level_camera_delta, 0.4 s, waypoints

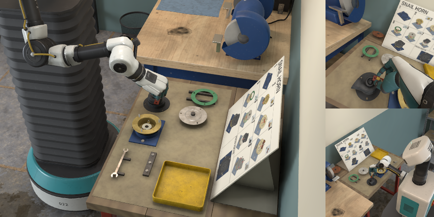R -16 943 1180, 7 94 33, 97 1 -24, 5, tips 15 32 124, 16 59 126, 7 45 65, -10 42 57, -22 41 52. Base. Camera 1010, 0 65 76, 100 0 0

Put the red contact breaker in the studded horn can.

R476502419500503501495t501506498i501494498r500500500l500500500 B500500500
